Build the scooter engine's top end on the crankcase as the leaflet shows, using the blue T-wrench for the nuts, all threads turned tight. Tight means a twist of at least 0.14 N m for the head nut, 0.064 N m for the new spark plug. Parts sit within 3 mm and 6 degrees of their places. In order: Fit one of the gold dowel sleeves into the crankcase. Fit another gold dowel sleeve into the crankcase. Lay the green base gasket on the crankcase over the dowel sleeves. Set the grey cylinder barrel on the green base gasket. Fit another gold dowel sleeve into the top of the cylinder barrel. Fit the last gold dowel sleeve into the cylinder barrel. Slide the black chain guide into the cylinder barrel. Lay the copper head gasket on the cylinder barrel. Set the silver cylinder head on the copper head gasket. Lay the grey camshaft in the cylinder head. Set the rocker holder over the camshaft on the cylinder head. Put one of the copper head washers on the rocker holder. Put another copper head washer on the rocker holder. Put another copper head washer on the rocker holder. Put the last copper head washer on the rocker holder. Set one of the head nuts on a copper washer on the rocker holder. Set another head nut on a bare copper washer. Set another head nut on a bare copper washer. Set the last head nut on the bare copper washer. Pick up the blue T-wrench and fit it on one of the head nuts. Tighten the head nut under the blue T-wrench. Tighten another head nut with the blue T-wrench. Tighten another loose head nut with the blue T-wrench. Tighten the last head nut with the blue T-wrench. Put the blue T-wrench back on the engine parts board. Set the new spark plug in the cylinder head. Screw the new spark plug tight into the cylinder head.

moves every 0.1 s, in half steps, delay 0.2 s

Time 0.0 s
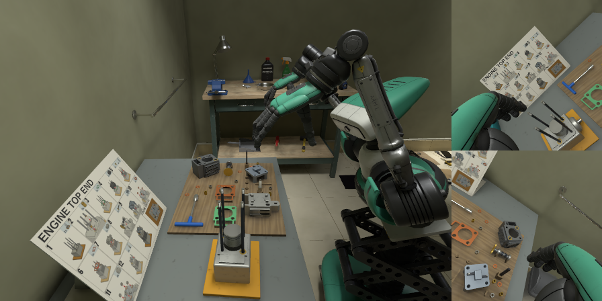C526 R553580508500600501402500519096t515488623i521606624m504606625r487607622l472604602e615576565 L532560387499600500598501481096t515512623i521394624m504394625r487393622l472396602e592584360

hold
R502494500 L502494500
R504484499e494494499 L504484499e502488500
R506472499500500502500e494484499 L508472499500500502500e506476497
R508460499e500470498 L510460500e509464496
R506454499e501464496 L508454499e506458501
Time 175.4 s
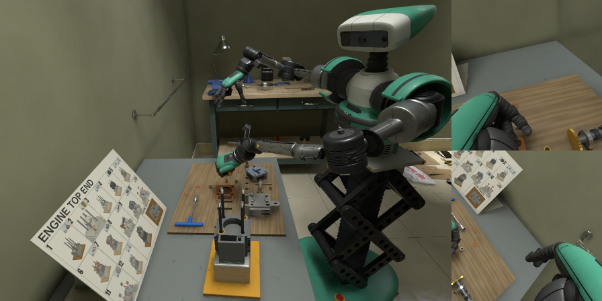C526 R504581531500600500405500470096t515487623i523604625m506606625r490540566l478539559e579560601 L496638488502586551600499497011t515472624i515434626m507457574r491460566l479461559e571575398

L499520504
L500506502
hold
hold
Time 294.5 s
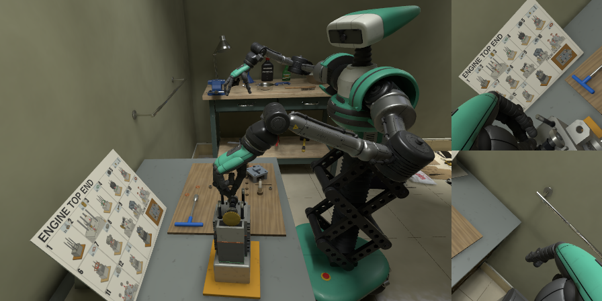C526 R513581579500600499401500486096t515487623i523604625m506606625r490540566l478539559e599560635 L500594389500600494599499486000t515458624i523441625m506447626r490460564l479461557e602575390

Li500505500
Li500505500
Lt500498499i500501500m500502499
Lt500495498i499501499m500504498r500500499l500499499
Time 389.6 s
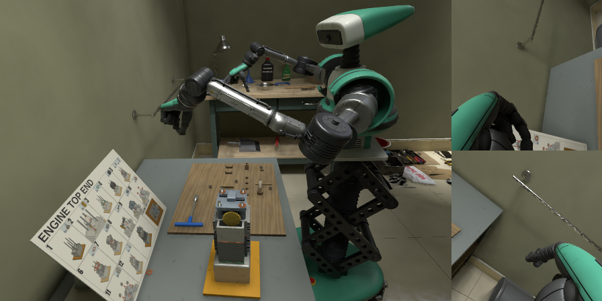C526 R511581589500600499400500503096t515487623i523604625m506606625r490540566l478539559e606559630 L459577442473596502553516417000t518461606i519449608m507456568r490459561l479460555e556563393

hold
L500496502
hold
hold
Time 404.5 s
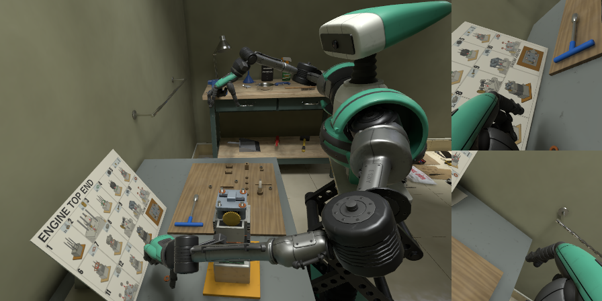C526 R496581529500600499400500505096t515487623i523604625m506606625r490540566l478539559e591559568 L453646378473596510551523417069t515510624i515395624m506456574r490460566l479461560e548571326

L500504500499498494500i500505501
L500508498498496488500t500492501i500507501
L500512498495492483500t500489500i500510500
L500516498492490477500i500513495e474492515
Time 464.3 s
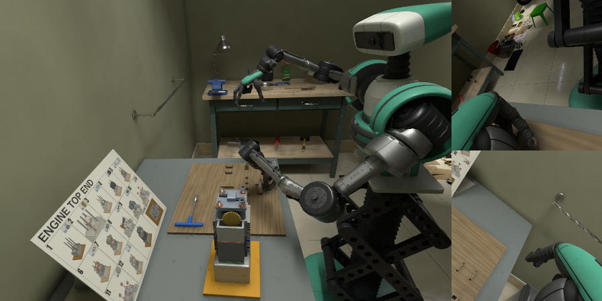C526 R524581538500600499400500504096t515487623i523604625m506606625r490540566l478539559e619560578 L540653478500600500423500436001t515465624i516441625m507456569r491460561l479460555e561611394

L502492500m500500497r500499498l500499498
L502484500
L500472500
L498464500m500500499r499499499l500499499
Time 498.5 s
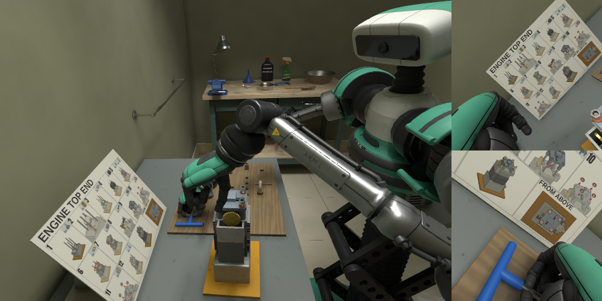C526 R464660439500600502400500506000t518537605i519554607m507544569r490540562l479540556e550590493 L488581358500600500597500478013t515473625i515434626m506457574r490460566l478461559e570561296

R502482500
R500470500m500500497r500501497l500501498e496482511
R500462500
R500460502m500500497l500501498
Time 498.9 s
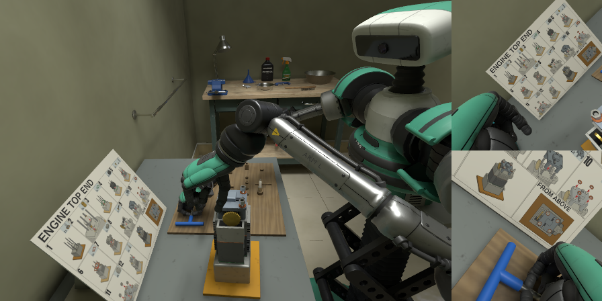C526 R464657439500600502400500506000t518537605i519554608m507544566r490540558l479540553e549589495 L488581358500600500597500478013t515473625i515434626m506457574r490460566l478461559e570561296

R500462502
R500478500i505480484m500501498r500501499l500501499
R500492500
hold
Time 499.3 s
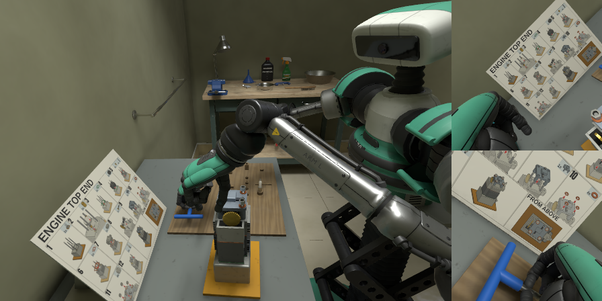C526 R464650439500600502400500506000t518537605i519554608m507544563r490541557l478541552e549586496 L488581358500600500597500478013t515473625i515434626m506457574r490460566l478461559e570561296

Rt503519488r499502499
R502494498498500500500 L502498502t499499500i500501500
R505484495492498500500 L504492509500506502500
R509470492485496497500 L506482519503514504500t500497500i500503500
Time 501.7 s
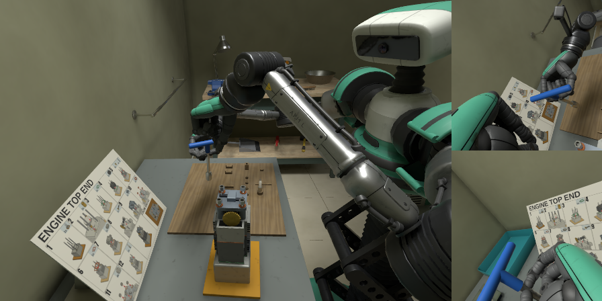C526 R487581411530528409405509472000t518537605i519554608m507545562r490543556l478542551e561591512 L493559385489599512567517427000t515462625i517450625m506457571r490460563l478461557e560558303

R521438472464494495500e499522482 Lt500495499i500501500
R519442474466494494500e497524476 Lt500497499i500499500
R518454478471494495500e500524478 Lt501494498i501502499
R513466483479496498500 Lt501494498i501505498m500500498r500500498l500500499
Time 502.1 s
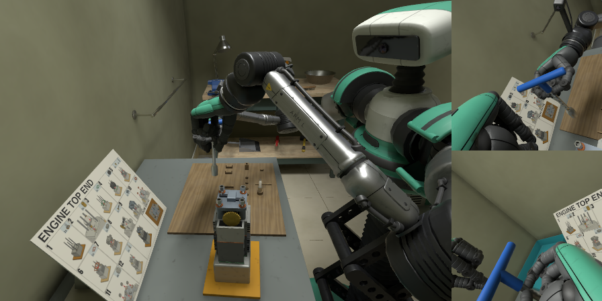C526 R492568405535502406406506465000t518537605i519554608m507545562r490543556l478542551e561596508 L493559385489599512567517427000t514460625i517448626m506457573r490460565l479461559e560558303

R507484493489498498500 Lm500500497r500500497l500500498
Ll500500497
Lm500500498r500499498
Rt503519489i505480483 Lm500500498r500499498l500499498
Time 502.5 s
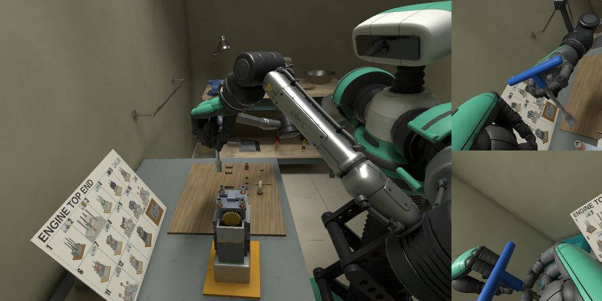C526 R494563403537492407407503463000t518537605i519554608m507545562r490543556l478542551e561598505 L493559385489599512567517427000t515459624i517448626m506457570r490460563l479461557e560558303

hold
B498504497
R502498500 B495512492
Li501504499 B492520487
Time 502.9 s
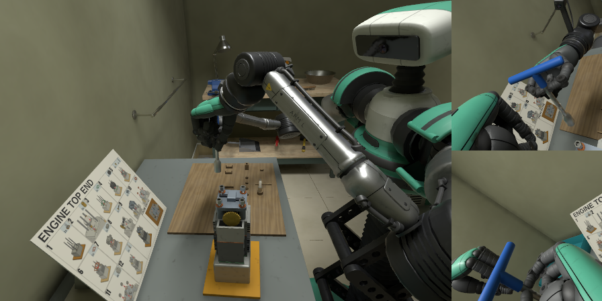C526 R494563403536492407407503463000t517537605i519553607m507545562r490543556l478542551e561598505 L493559385489599512567516427000t515459624i517448626m506457569r490459561l479460555e560558303

B490527483
Lt501496498 B487534478
B485539474
B484543471
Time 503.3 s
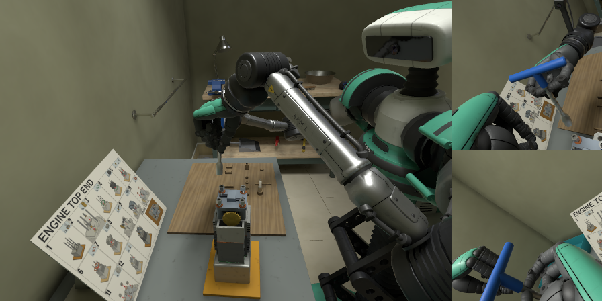C526 R497563398532492405405503468000t517537605i519553607m507545562r490543556l478542551e570598496 L496559380489599513563516424000t515459624i517448626m506457569r490459561l479460555e558558295

L502498500t500496499 B483545470
B482547469
R500498498 B483546469
B484544470
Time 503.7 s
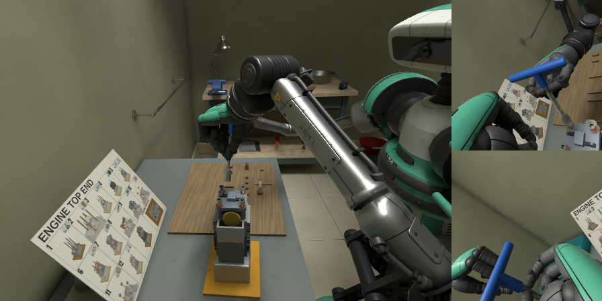C526 R503563389523492403403503477000t517537605i519553607m507545562r490543556l478542551e584598481 L500559371491599514556517419000t515459624i517448626m506457569r490459561l479460555e554558281

B484540473
B486536477
B489529481
B491522485
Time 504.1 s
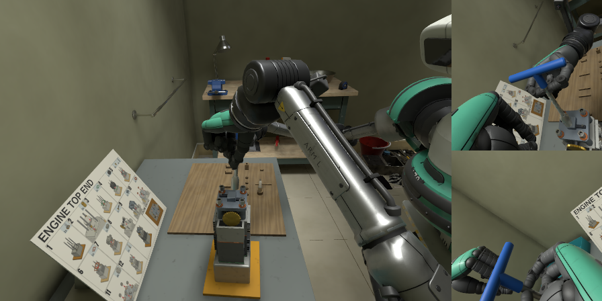C526 R507563380515492401401503485000t517537605i519553607m507545562r490543556l478542551e595598465 L502559362492599515549517414000t515459624i517448626m506457569r490459561l479460555e549558269

B494514491
hold
Li500503499
Lt500497499
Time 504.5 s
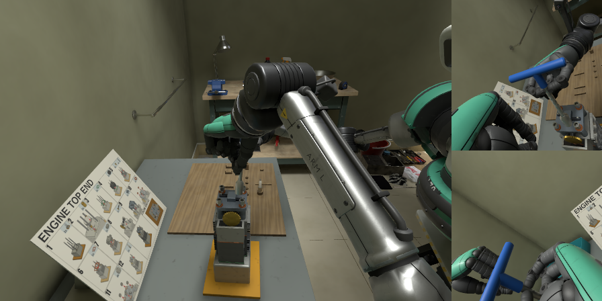C526 R508562376512493401401503488000t517537605i519553607m507545562r490543556l478542551e599598459 L503559359492599515546517413000t515459624i517448626m506457569r490459561l479460555e547558264

Li501503499
hold
Lt501496498
hold
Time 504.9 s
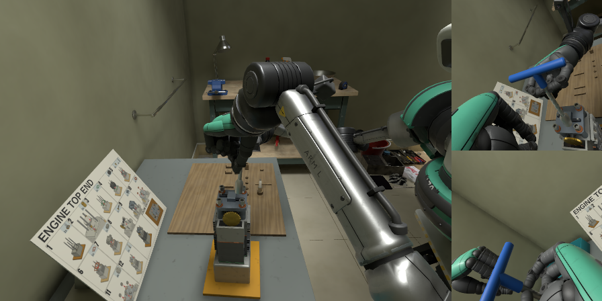C526 R508563377512492401401503488000t517537605i519553607m507545562r490543556l478542551e599598460 L503559360492599515546517413000t514459624i518448626m506457569r490459561l479460555e547558264

hold
Lt500497499
hold
hold
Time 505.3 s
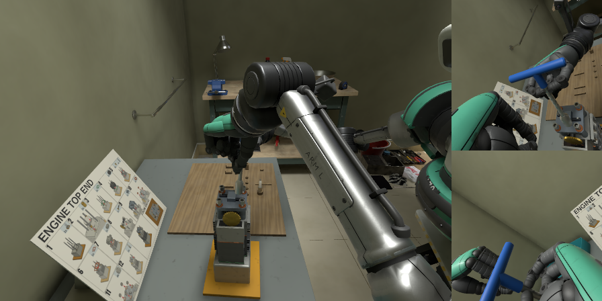C526 R508563377512492401401503488000t517537605i519553607m507545562r490543556l478542551e598598459 L503559360492599515546517413000t515459623i518448626m506457569r490459561l479460555e547558264

R500506498503500495500
R500512500505498493500
R498516500506498491500t505519489
R498518498506498491500
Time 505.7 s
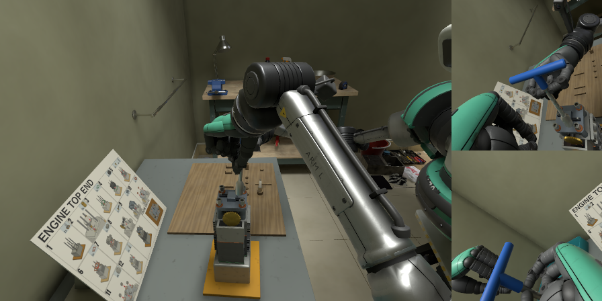C526 R508564377512494401401506487000t517537605i519553607m507545562r490543556l478542551e598597460 L503559360492599515546517413000t515459624i518448626m506457569r490459561l479460555e547558264

R500516498506498491500
R500514498506498491500
R500508498505498495500
hold
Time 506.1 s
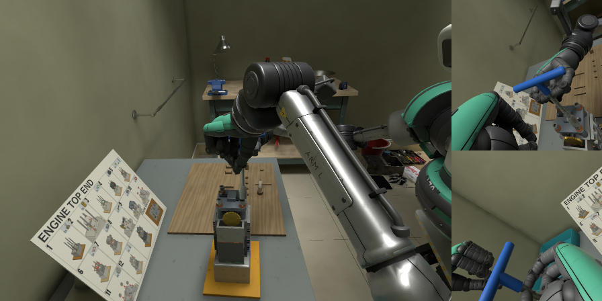C526 R507568377514497401402514486000t517537605i519553607m507545562r490543556l478542551e598595461 L503559360492599515546517413000t515459624i518448626m506457569r490459561l479460555e547558264

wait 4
R502498500
hold
R502498500
hold
Lt500496499
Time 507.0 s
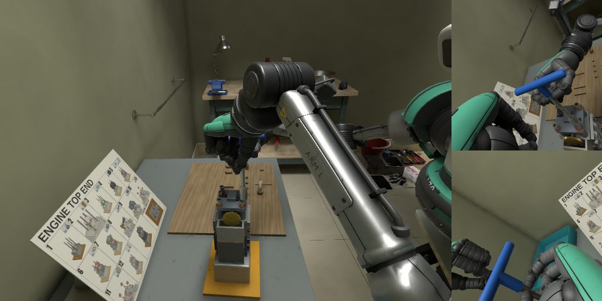C526 R507568377514498401402515486000t517537605i519553607m507545562r490543556l478542551e598595461 L503559360492599515546517413000t515459624i518448626m506457569r490459561l479460555e547558264

hold
R498498500498500502500
R496500501497498505500
R498500500496498503500
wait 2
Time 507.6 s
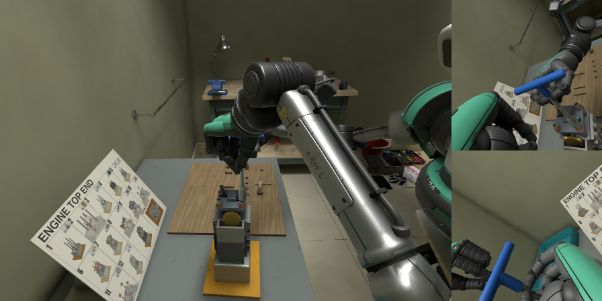C526 R507569377515497401402513485000t517537605i519553607m507545562r490543556l478542551e598596460 L503559360492599515546517413000t515459624i518448626m506457569r490459561l479460555e547558264

R502500498
hold
R502502498502500502500
R502504500
R502506500
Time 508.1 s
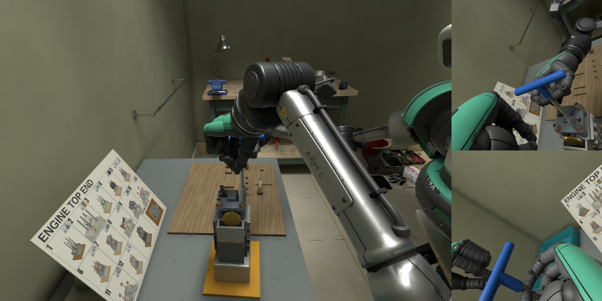C526 R507569377515497401402512485000t517537605i519553607m507545562r490543556l478542551e597597460 L503559360492599515546517413000t515459624i518448626m506457569r490459561l479460555e547558264

R502504500
R500502500
R500500500
hold
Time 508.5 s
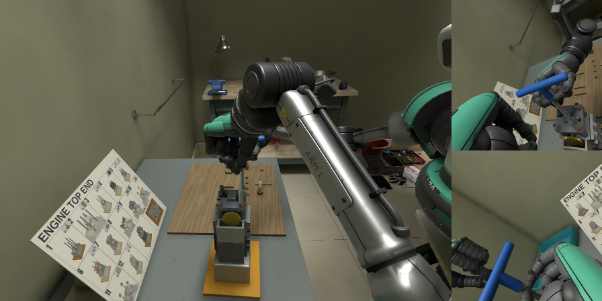C526 R507570377515497401402512485000t517537605i519553607m507545562r490543556l478542551e598597460 L503559360492599515546517413000t515459624i518448626m506457569r490459561l479460555e547558264

hold
R502504500 L506488511
R502508500 L511478524
R500510500 L515468536500502500500
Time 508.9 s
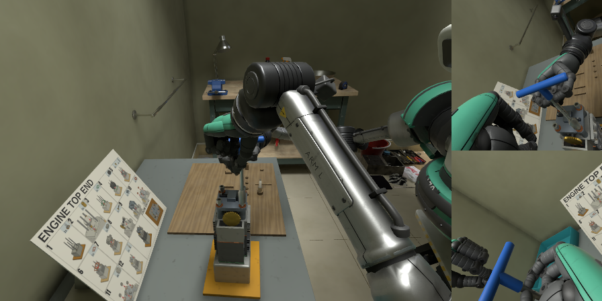C526 R507570376515497401402512485000t517537605i519553607m507545562r490543556l478542551e598597460 L503559360492599515546517413000t515459624i518448626m506457569r490459561l479460555e547558264

R500510502t504515492i504484489 L518464539
Rt501505498i501494497 L515466536
Rt500499500i500501500 L513474528500502502500
L509486517
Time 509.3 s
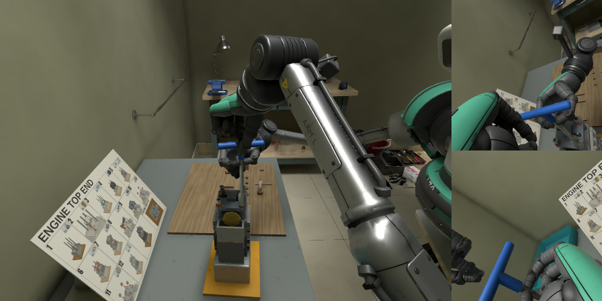C526 R507573377515497401402512485000t517536606i519553608m507545562r490543556l478542551e598598459 L506551368493599515546517413000t515459624i518448626m506457569r490459561l479460555e542554272

Rt500499499i500501499 L503494506
Rt500498499i500501499
Rt501497501i500502500
R500500500t501497500i500502500 L502502500
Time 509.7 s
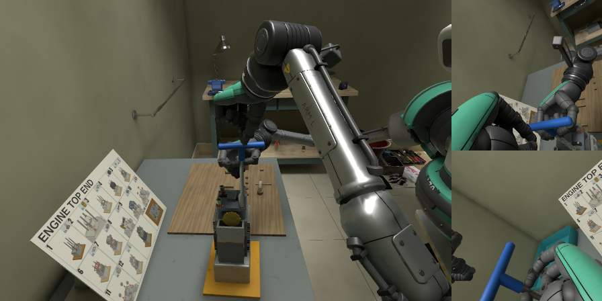C526 R507572377515497401402512485001t517534605i519556607m507545562r490543556l478542551e598598459 L507549371492599515545517412000t515459624i518448626m506457569r490459561l479460555e541553274

R500502500499502504500t500499500i499503500m500499502r500499501l500499501 L502516500
R502502500500506508500t500501500i499503500m500499506r500499502l500500503 L500530500
R502502498502508510500t500502500m500500507r500498506l501498505 L500536498
R500500500502508512500m500500506r500499504l501499503 L498534498t500497499
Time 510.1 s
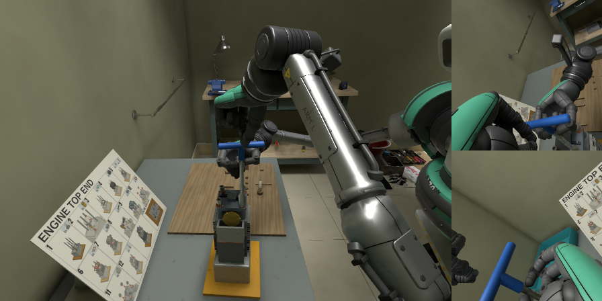C526 R507573377513498401401509487005t517532606i518559607m507544565r490542557l478541552e599599459 L507553371492599515545517412000t515459624i518448626m506457569r490459561l479460555e542555273

R500500500500508512500t500501500m499500506r501497504l501498503 L482522503
R500500500500506510500m499500502r500498503l501499503 L463508509
R500502500m500500502r500499503 L457500520
Rm500500502l500500502 L461500532e486490533
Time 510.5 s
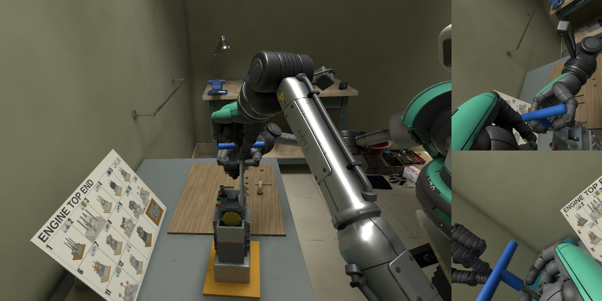C526 R507573376508499400400501492004t517533606i518561608m506544572r490539563l479539557e601601459 L503558371492599515545517412000t515459624i518448626m506457569r490459561l479460555e541557274

Rr500501501 L469500549
Rr500501501 L477498563
Rr500501501 L503498571
L533498567i500503499
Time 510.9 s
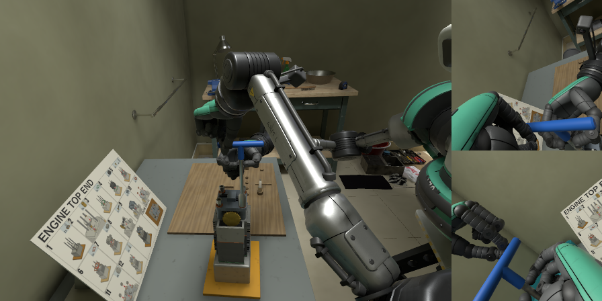C526 R507573376508499400400500492003t517534606i518561608m506544574r490540565l479539559e601601459 L497558379493599515545517412000t515459624i518448626m506457569r490459561l479460555e539555280

Rr500500501 L560498548
L574500523
L575500490t501494498i500505498
L569498465t502493498i501507498m500499498r499500498l500500499e513496453
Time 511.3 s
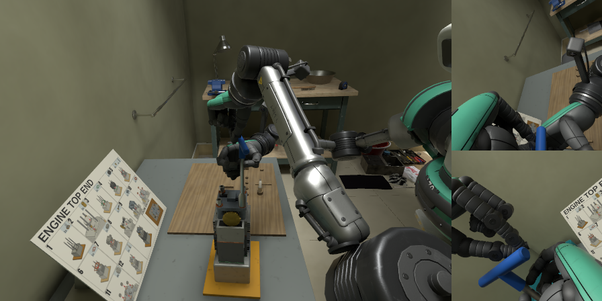C526 R507573376508499400400500492004t517533607i518561608m506544574r490540566l479539559e601601459 L507558392492599515545517412000t514459624i518448626m506457569r490459561l479460555e536554289

L548500444t502493498i501508497r499499498l500499498
L525500430500500498500m500500497r500499498
L494500426m500500498r500499498
L466498429t501492498l500500499
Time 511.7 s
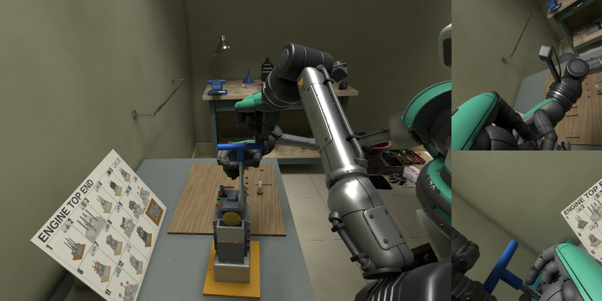C526 R507573377508499400400500492003t517533606i518561608m506544574r490540566l479539559e601601459 L518558381491598516545518412000t514458624i518449626m506456566r490458559l478459553e540555277

L444498450t501493498
L428500475t501496499i500504499r500500501l501500500
L424500506m500500501l501501501
L432500527m500500502r500501502l501501502
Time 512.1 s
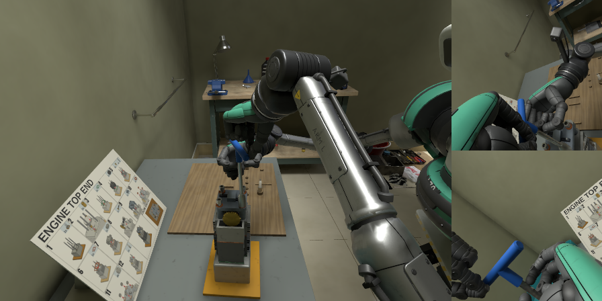C526 R507573376508499400400500492004t517533606i518561608m506544574r490540566l479539559e601601459 L507558370492599515545517412000t514458624i518448626m506456565r490458558l478459552e543557271

L460500524
Lt501497498m500500502
hold
Li500504499
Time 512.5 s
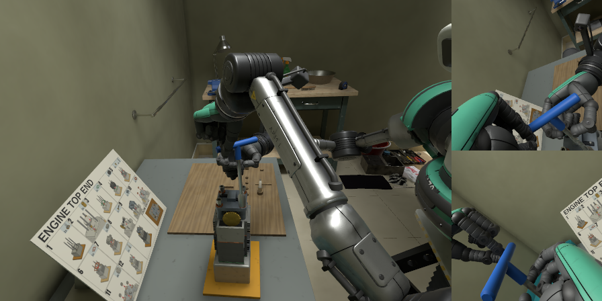C526 R507573377508499400400500492004t517533606i518561608m506544574r490540566l479539559e601601459 L497558374493599515545516412000t514459624i518448626m506456567r490459560l479460554e540557278

Lt501496499r500500501
hold
hold
R498500500 Li501503499
